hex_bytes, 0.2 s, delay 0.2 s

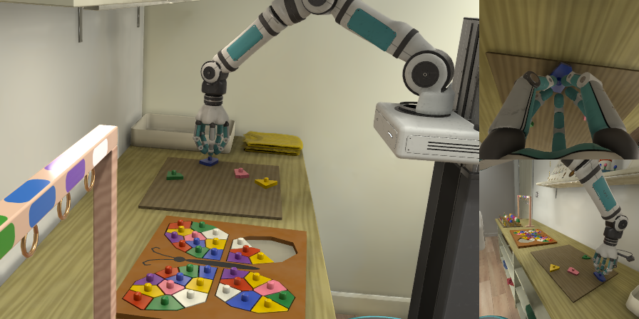R -59 497 1770, 0 100 0, 65 0 -76, 23, tips 0 -19 146, 18 -6 147, 11 15 147, -12 15 146, -18 -6 146. Base. Camera 1313, 2 28 96, 100 -7 0

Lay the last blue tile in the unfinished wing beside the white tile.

8047FB898800800800E5880083C8047CF8148007D87D07FB8287DD7FB82A813801800800800
